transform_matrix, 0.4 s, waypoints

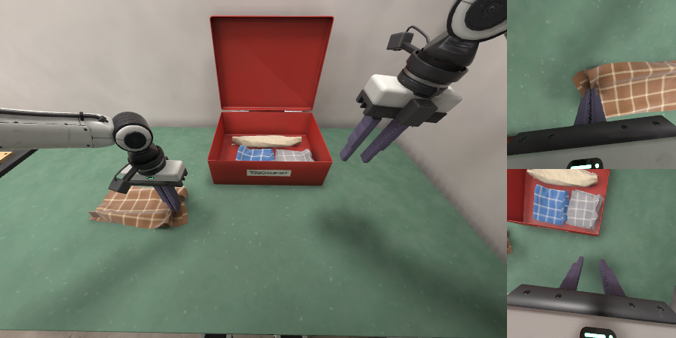R 457 -233 1012, 14 11 -98, 0 -99 -11, 40. L 442 235 826, 0 0 -100, 4 100 0, 2. Base. Head 0 46. Camera 151 0 1281, 70 0 -72, 0 -100 0
right matrix: 0.989 -0.002 0.145 0.457 -0.018 -0.994 0.105 -0.233 0.144 -0.107 -0.984 1.012; gripper: 0.040
left matrix: -0.999 0.040 -0.001 0.442 0.040 0.999 -0.003 0.235 0.001 -0.003 -1.000 0.826; gripper: 0.002
base: 0.000 0.000 0.000
head: 0.002 0.799

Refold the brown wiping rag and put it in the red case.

left matrix: -0.999 0.044 -0.004 0.441 0.044 0.999 -0.001 0.233 0.004 -0.001 -1.000 0.820; gripper: 0.000
head: 0.005 0.799
